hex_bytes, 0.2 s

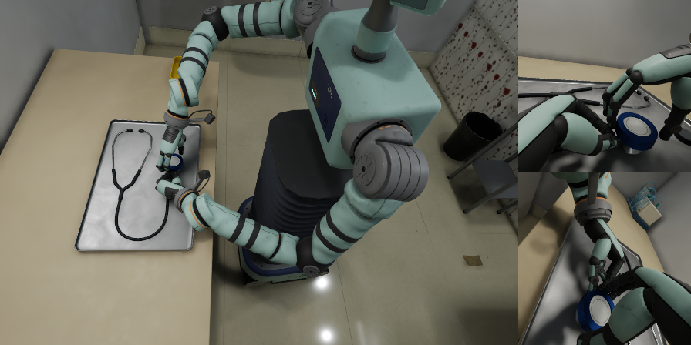R -150 723 486, 0 100 1, -42 1 -91, 57, tips 13 4 105, 16 74 105, 3 74 106. L -151 741 449, -4 55 84, 100 0 5, 0, tips 13 -35 105, 14 -47 106, 5 -38 52. Base. Camera 1561, 11 83 54, 99 -13 0

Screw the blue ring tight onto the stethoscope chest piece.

7F17FD8008047F228047A800800800800800800800800800800800800800800800FFF800800800800800800800800800800800800
